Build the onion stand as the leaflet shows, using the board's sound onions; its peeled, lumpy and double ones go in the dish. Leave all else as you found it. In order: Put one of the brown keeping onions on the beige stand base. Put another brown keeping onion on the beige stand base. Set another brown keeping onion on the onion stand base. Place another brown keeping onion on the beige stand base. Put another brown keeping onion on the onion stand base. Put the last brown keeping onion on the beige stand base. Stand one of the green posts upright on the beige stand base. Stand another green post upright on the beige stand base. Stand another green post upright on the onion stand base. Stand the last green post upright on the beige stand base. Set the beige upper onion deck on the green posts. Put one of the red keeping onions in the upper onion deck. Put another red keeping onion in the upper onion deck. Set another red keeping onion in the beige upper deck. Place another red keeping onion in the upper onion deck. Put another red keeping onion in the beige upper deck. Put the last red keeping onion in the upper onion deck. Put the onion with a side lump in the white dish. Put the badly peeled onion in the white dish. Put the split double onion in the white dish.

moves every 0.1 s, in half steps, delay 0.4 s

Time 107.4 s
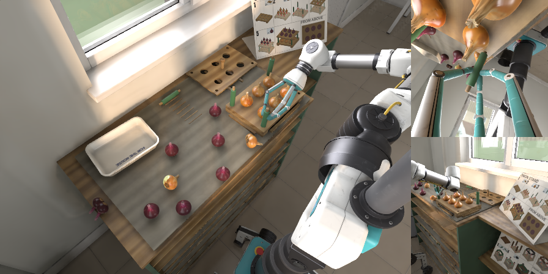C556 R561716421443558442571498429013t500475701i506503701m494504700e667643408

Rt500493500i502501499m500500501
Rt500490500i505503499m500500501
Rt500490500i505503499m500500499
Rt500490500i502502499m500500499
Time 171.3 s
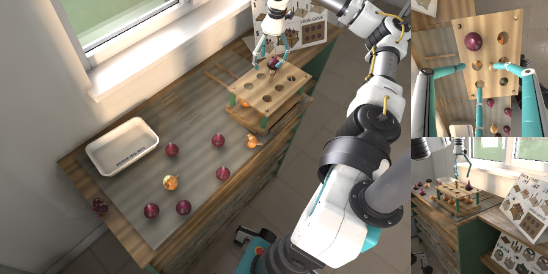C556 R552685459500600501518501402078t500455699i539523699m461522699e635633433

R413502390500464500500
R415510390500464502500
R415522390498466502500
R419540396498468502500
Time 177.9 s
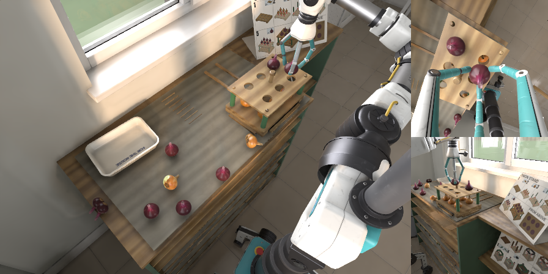C556 R586692463500600499569500427048t500471699i526516700m473515699e659638416

R500506496
hold
hold
hold
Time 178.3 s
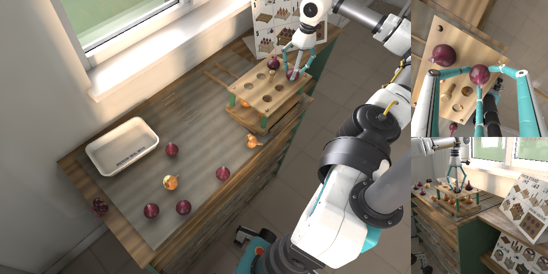C556 R588701465500600500569500427048t500471699i527516700m473516699e661638415

R500498498t500510498i485492496m515492496
Rt500503500i495497499m505497499
Rt500499500i501500500m499500500
Rt500499500i501501500m499501500
Rt500499500i501501500m499501500
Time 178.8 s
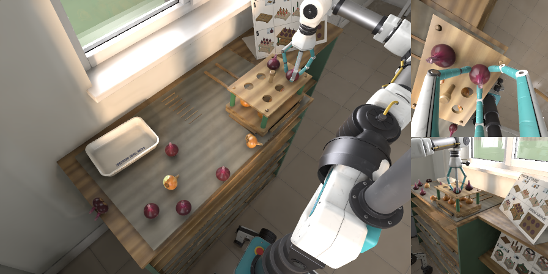C556 R588701465500600500569500427048t500471699i527516700m473516699e661638415

Rt500498500i501501500m498501500
R500484496t500494500i505503500m495503500
R496468494t500488500i509505500m491505500
R485444479t500489500i509505500m491505500
R470428458
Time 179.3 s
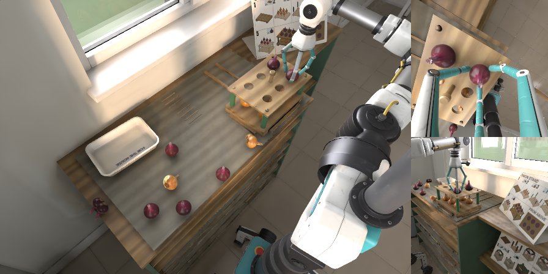C556 R588702465500600500569500427054t500468699i529517700m471517699e661638415

R449426431
R432438409
R421458394
R417474390i501500500
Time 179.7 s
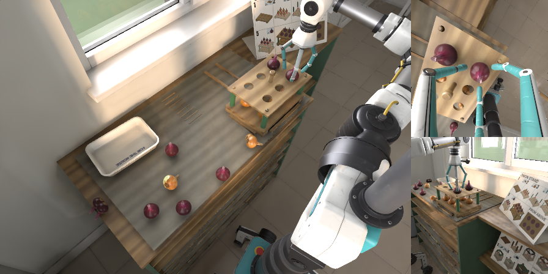C556 R587696464500600500568500427075t500456699i537522700m462522699e660638416

R415486388
R415492388
R415496386
R415496386
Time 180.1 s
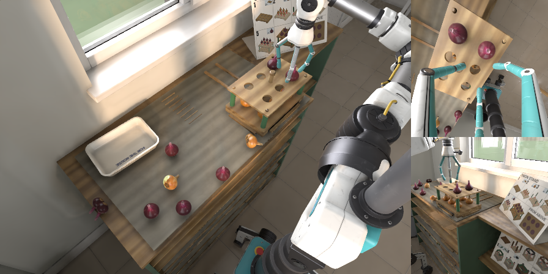C556 R575686449500600501569501427077t500455699i539522700m461523699e655636420

R415496386
R413498386
R413498386
R415498386
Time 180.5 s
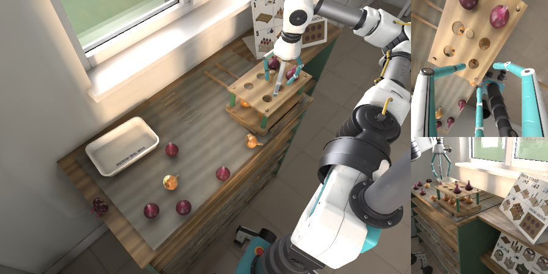C556 R561685429500600501568501427077t500455699i539522700m461523699e644635428

R415498388
R417502388
R417510388
R419522388e367462510
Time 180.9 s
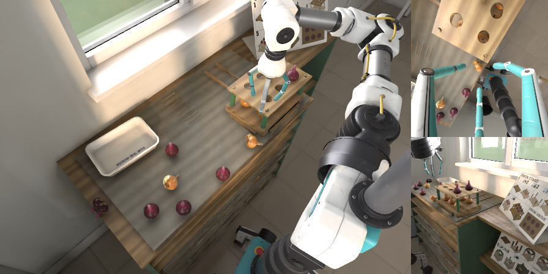C556 R545685410500600501569500427077t500455699i539522700m461523699e623634438

R421540394
R427556402
R438582415
R449600431
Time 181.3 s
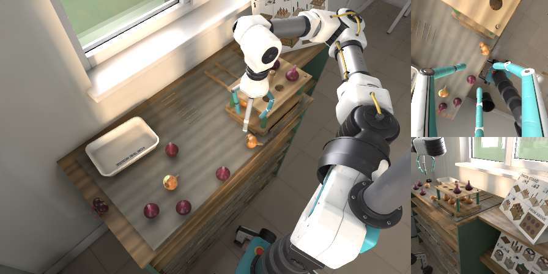C556 R531686391500600501569500427077t500455699i539522700m461523699e595633442

R466610450
R480608467e474552497
R491588484
R496560492
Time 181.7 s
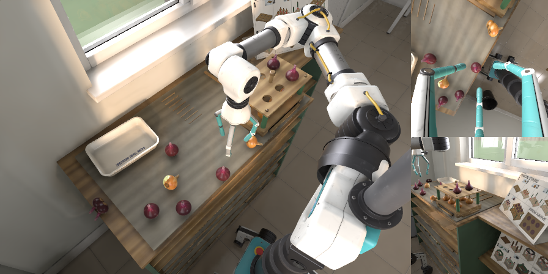C556 R518697375501600501569500427077t500455699i539522700m461523699e573633440

R500530496
hold
hold
hold
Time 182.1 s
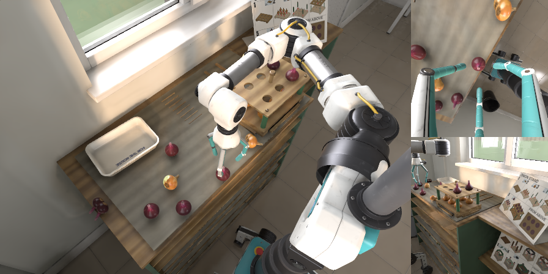C556 R515715369501600500568500427077t500455699i539522700m461523699e568641439

R500506498t500503500i497499500m502499500
R500518500t500505500i495498500m504498500
R500540502
R500558504t500501500
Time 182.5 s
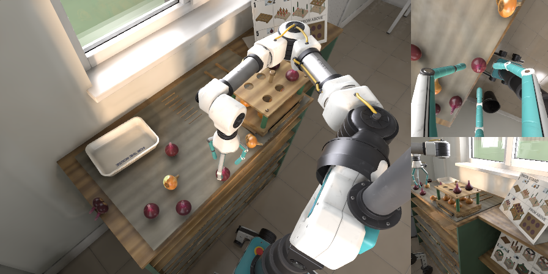C556 R515718369500600500569500427077t500455699i539522700m461523699e569642439

R500570502t500507499i492495498m509495499
R500570500t500501500i498498500m502499500
R500554498i501500500
R500536498t500497501
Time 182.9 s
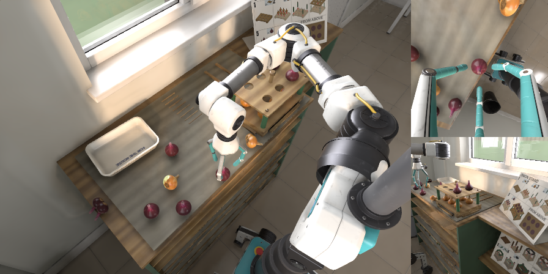C556 R514724370500600500569500427069t500460699i535520700m464521699e569645439

R500518498
Rm499500500
hold
hold
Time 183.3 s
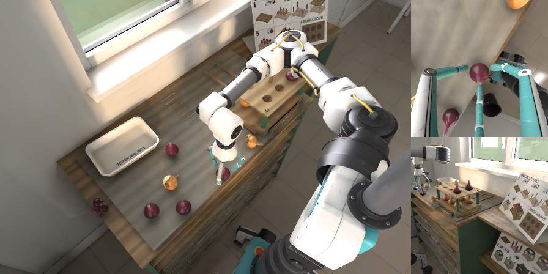C556 R514734370500600500569500427064t500461699i533519699m467519699e569650438

Rt500503500i498499500m502499500
Rt500509500i493496500m507496500
Rt500512500i490494500m510494500
Rt500512500i490494500m510494500
Rt500501500i495497500m501500500
Rt500506498i493496498m508496498
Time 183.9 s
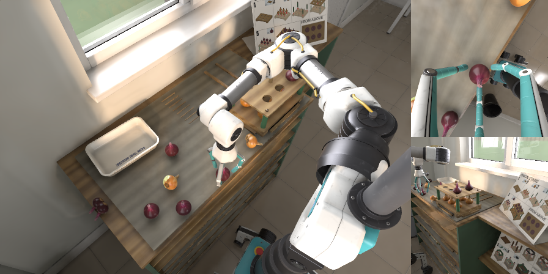C556 R514735371500600500569500427063t500462700i533519699m467519699e570651438

Rt500512496i486492495m515491495
Rt500517495i481489493m521488493
R500496496t500515496i481489494m520488494
R500484496
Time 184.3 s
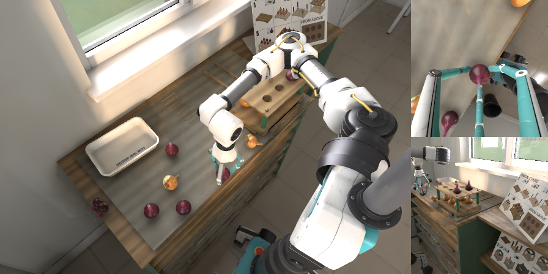C556 R514735371500600500569500427050t500469700i527516700m472516700e570651438

R500468498e506478504
R502440500
R504416502
R506394508
R509380516
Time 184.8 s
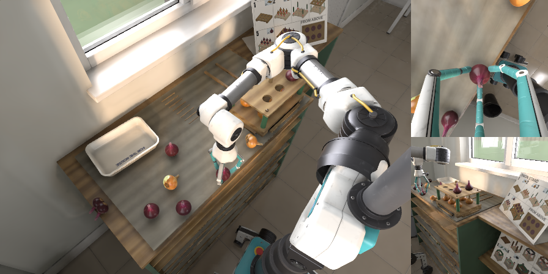C556 R514734370500600500569500427048t500471699i526515699m473516699e569650438

R513374527
R518376539e558442511
R525386553e578446512
R533396568
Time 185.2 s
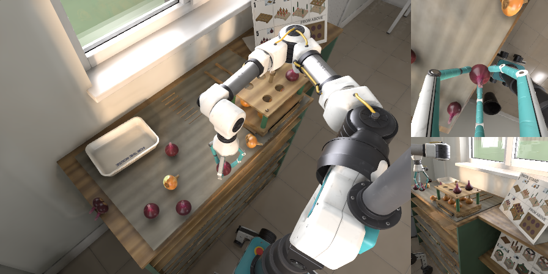C556 R515720372500600500568500427048t500471699i526515699m473516699e572642440

R540414584
R545432596
R549454607
R553470613
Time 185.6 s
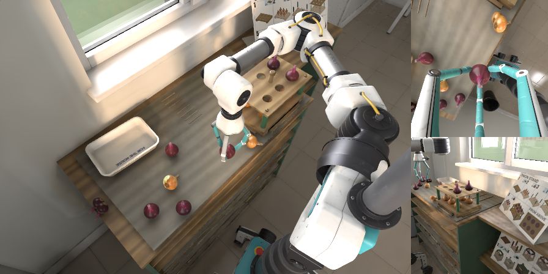C556 R518699380499600500569500427048t500471699i526515699m473516699e583632441

R552482615
R552490617i481490494m519487494
R552496617
R554498617
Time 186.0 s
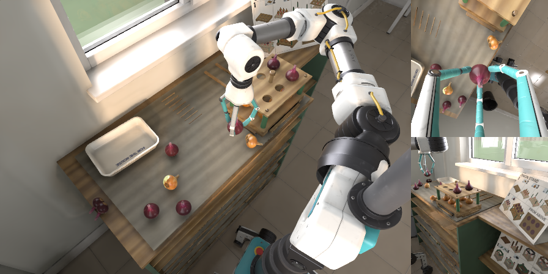C556 R526688397500600500569500427048t500471699i526515699m473516699e603631442

R554498617
R554498615
R554498615
R552502617
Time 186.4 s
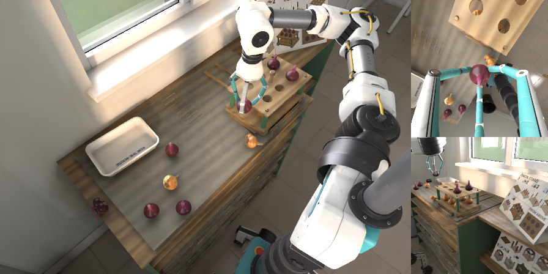C556 R535687418500600499569500427048t500471699i526516699m473516699e621633438

R552506617
R552512615
R551524611
R547536602
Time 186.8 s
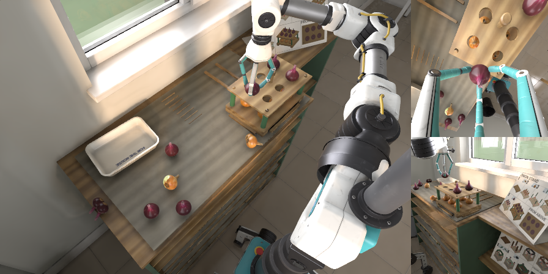C556 R544687439500600499569500427048t500471699i526516699m473516699e631635434

R536548576
R522554545
R511546519
R504534504
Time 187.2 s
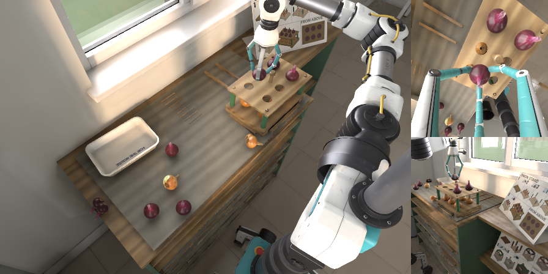C556 R553691459500600499569499427048t500471699i526516699m473516699e636635432

R500516498i482488495m520488494
hold
hold
hold
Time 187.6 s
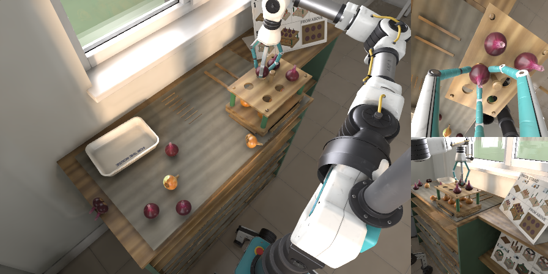C556 R557700468500600500569500427048t500471699i526516699m473516699e638636432

R500498496t500507499i490495498m510494498
R500500498t500500501i499500500m500499500
Rt500499500i501500500m499500500
Rt500499500i501501500m499501500
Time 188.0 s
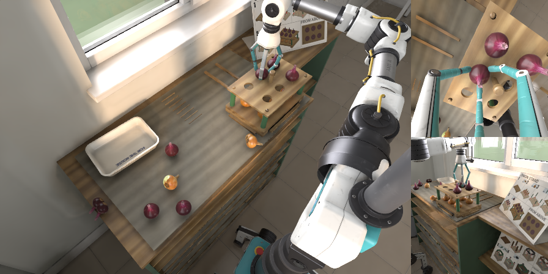C556 R557701468500600500569500427048t500471699i526515699m473516699e638636431

Rt500499499i501501500m498501500
R500496496t500498500i502502500m498501500
R500484496t500490500i507504500m493504500
R498468494t500487500i510506500m490506500
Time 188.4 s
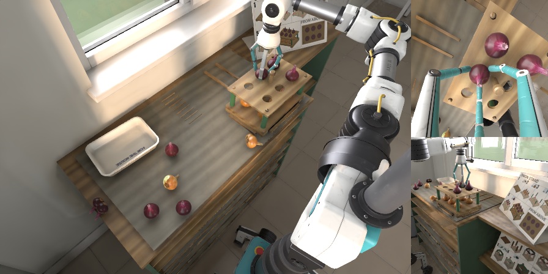C556 R557702468500600500569500427053t500468699i528516699m471517699e638637432

R490440490500498500500m492505500
R479420479
R456410464500496500500i502501500
R433414447500492500500
R413432432500486500500
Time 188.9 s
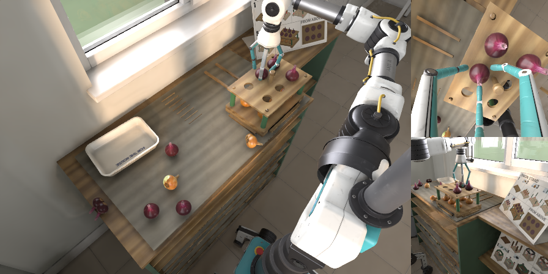C556 R557699468500600500569500427072t500457699i536521699m463521699e637636432

R402450423500482500500
R398470419500478500500
R396480417500474500500
R396488415500470500500
